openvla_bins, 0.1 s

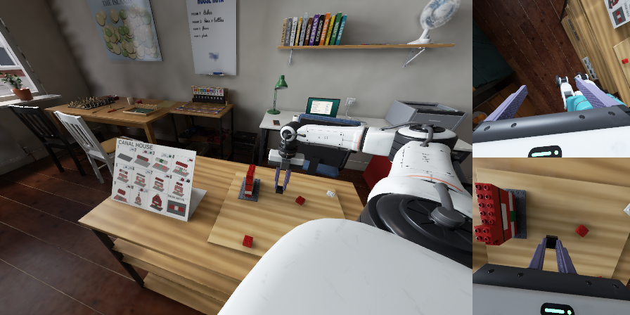R 193 126 692, 0 84 54, 96 16 -25, 25. L -386 138 -25, 0 84 55, 65 -41 64, 128. Base. Head -49 33. Camera 595, 0 -84 -55

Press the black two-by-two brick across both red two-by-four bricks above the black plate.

117 115 128 127 127 127 0 128 128 128 128 128 128 255 128 128 128 128 128
